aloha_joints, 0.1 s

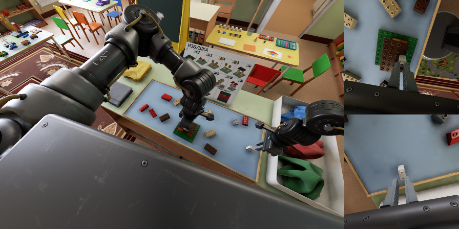R joints 94 52 -120 125 -66 -14 -98, 401 -338 92, 0 0 -100, 98 -21 0, 14. L joints 94 1 -111 117 -70 -6 104, 384 28 122, 0 0 -100, -98 18 -1, 9. Torso joints 729. Base. Camera 127 20 669, 47 16 -87, 33 -95 0
[1.649, 0.010, -1.931, 2.044, -1.215, -0.106, 1.822, 0.08, 1.639, 0.901, -2.091, 2.189, -1.153, -0.240, -1.703, 0.13, 0.729, 0.000, 0.000, 0.000]

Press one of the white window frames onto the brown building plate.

[1.638, 0.010, -1.939, 2.029, -1.213, -0.108, 1.808, 0.00, 1.639, 0.900, -2.091, 2.187, -1.153, -0.238, -1.705, 0.13, 0.729, 0.000, 0.000, 0.000]
